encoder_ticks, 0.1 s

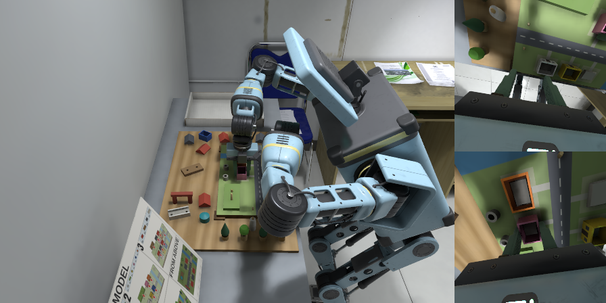R joints 138 23 -106 107 -79 76 -10, 464 -65 50, 0 0 -100, -100 -1 0, 35. L joints 136 29 -86 131 106 -90 103, 334 83 121, 0 0 -100, 1 -100 0, 55. Torso joints 333. Base. Camera 473 1008 952, 3 -80 -60, -100 -3 -1
3620,2311,837,3265,1154,2916,1930,35,3593,2382,1073,3542,3258,1021,3218,55,333,0,0,2048

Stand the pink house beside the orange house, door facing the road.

3620,2311,837,3265,1154,2916,1931,45,3603,2399,1087,3546,3277,1011,3209,55,333,0,0,2048
